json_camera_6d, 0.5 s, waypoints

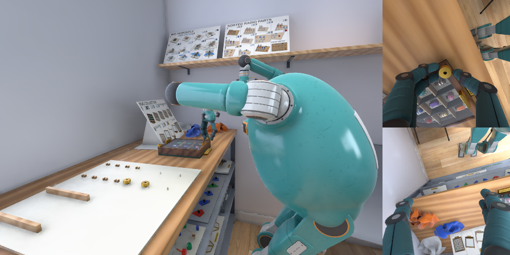R 324 -165 1173, 3 98 17, -52 16 -84, 126, tips 0 -75 146, 12 74 147, -12 74 147. L 97 52 1047, 3 98 18, 58 13 -81, 27, tips 0 23 146, 12 -22 147, -12 -22 146. Base. Camera 299, -3 -98 -17
{"right": {"position": [0.324, -0.165, 1.173], "rotation": [0.855, 0.063, -0.514, -0.517, 0.165, -0.840], "gripper": 0.126, "thumb": [0.000, -0.075, 0.146], "index": [0.012, 0.074, 0.147], "middle": [-0.012, 0.074, 0.147]}, "left": {"position": [0.097, 0.052, 1.047], "rotation": [0.816, -0.130, 0.564, 0.578, 0.130, -0.806], "gripper": 0.027, "thumb": [0.000, 0.023, 0.146], "index": [0.012, -0.022, 0.147], "middle": [-0.012, -0.022, 0.146]}, "base": [0.000, 0.000, 0.000]}

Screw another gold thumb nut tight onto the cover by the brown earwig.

{"right": {"position": [0.324, -0.165, 1.173], "rotation": [0.855, 0.064, -0.514, -0.517, 0.165, -0.840], "gripper": 0.126, "thumb": [0.000, -0.075, 0.146], "index": [0.012, 0.074, 0.147], "middle": [-0.012, 0.074, 0.147]}, "left": {"position": [0.098, 0.052, 1.050], "rotation": [-0.098, -0.176, 0.979, 0.995, -0.050, 0.090], "gripper": 0.029, "thumb": [0.000, 0.024, 0.146], "index": [0.012, -0.022, 0.146], "middle": [-0.012, -0.023, 0.146]}, "base": [0.000, 0.000, 0.000]}
